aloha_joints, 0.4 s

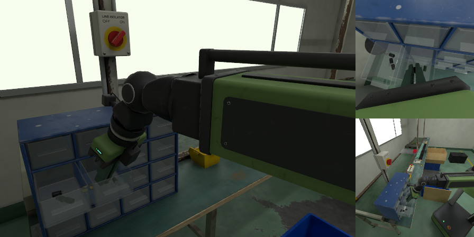R joints 31 33 6 -59 169, 650 -330 188, 48 -18 -86, -36 -93 0, 8. Torso joints 657. Camera 401 89 493, 16 -93 -33, -99 -17 0
[0.537, 0.033, 0.105, -1.035, 2.947, 0.07, 0.657]

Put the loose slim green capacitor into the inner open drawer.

[0.537, 0.033, 0.106, -1.035, 2.946, 0.00, 0.654]
